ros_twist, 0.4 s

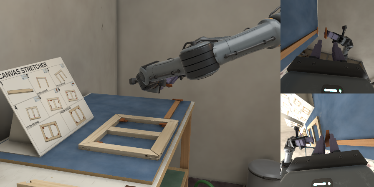R 608 -20 137, 25 77 -59, 15 -64 -76, 19. L 580 106 164, 21 -95 -24, -3 -25 97, 37. Base. Camera -83 1345 460, 51 -82 -24, -85 -53 1

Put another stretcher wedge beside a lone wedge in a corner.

right_twist: {linear: {x: 0.021, y: 0.092, z: 0.045}, angular: {x: 1.15, y: 0.29, z: 0.03}}
right_gripper: {position: 0.013}
left_twist: {linear: {x: 0.000, y: -0.035, z: -0.004}, angular: {x: -0.53, y: 0.10, z: -0.08}}
left_gripper: {position: 0.029}
cmd_vel: {linear: {x: 0.000, y: 0.000}, angular: {z: 0.000}}
